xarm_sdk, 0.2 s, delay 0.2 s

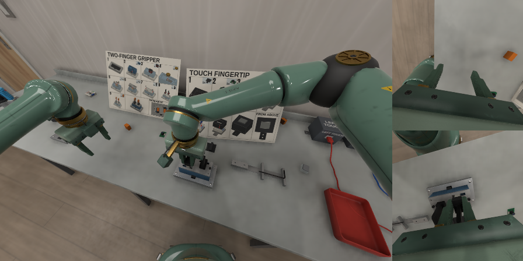R 397 27 99, 1 0 -100, 31 95 0, 21. L 463 360 103, 0 0 -100, 92 -38 0, 66. Base. Head 0 48. Camera 173 0 504, 67 0 -75, 0 -100 0
right.set_servo_cartesian([396.8, 26.7, 98.8, -179.9, 0.6, 161.6])
right.set_gripper_position(164)
left.set_servo_cartesian([462.9, 360.2, 103.0, 179.9, -0.1, 67.5])
left.set_gripper_position(513)
base.move(0.0, 0.0, 0.0)
head.move(-0.1, 48.2)

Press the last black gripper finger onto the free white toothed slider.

right.set_servo_cartesian([396.4, 27.1, 88.9, -180.0, 0.9, 161.4])
right.set_gripper_position(2)
left.set_servo_cartesian([463.0, 360.4, 102.8, 180.0, -0.1, 67.4])
head.move(0.0, 48.2)
